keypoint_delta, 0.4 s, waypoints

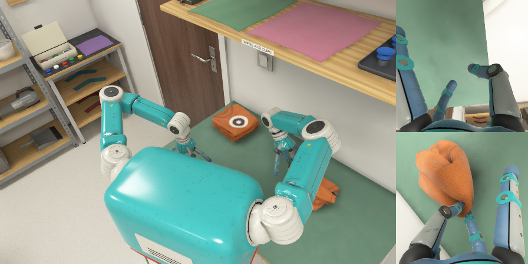R 245 1025 844, 31 83 -46, -32 55 77, 0, tips 0 -5 125, 83 0 119, 0 8 128, -83 0 119. L -177 998 908, 3 100 7, -36 7 -93, 30, tips 0 22 123, 96 0 109, 0 -22 124, -96 0 108. Base. Camera 1895, -10 68 73, 99 14 0

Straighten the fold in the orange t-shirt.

R480521531498496495499497495t500524482i502500498m500462471r497500498 L500500500501499504498500496t500500500i500500500m500499499r501500500 B500500500
